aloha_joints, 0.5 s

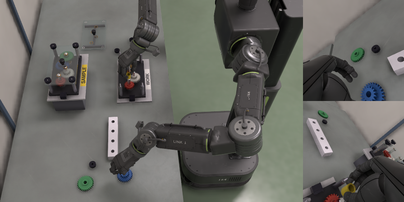R joints 91 17 -93 104 56 -69 67, 498 79 129, 1 1 -100, 88 47 1, 10, tips 13 29 104, 20 52 105, 5 51 105, -8 34 49, -18 33 44. L joints 107 79 -122 100 59 -48 55, 523 464 69, 0 0 -100, -94 -34 0, 45, tips 12 -10 104, 20 -68 105, 5 -68 106, -8 -34 56, -18 -33 50. Torso joints 709. Base. Camera 457 1000 1173, -3 -60 -80, -100 5 0
[1.867, 1.387, -2.136, 1.745, 1.034, -0.843, 0.965, 0.56, 0.012, -0.010, 0.104, 0.020, -0.068, 0.105, 0.005, -0.068, 0.106, -0.008, -0.034, 0.056, -0.018, -0.033, 0.050, 1.584, 0.292, -1.628, 1.821, 0.969, -1.205, 1.171, 0.13, 0.013, 0.029, 0.104, 0.020, 0.052, 0.105, 0.005, 0.051, 0.105, -0.008, 0.034, 0.049, -0.018, 0.033, 0.044, 0.709, 0.000, 0.000, 0.000]

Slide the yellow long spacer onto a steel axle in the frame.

[1.872, 1.383, -2.150, 1.742, 1.032, -0.835, 0.970, 0.57, 0.012, -0.010, 0.104, 0.020, -0.068, 0.105, 0.005, -0.068, 0.106, -0.008, -0.034, 0.056, -0.017, -0.032, 0.050, 1.784, 0.593, -1.813, 2.108, 1.009, -1.230, 1.442, 0.00, 0.014, 0.039, 0.101, 0.019, 0.046, 0.103, 0.005, 0.047, 0.103, -0.009, 0.035, 0.047, -0.018, 0.035, 0.043, 0.711, 0.000, 0.000, 0.000]
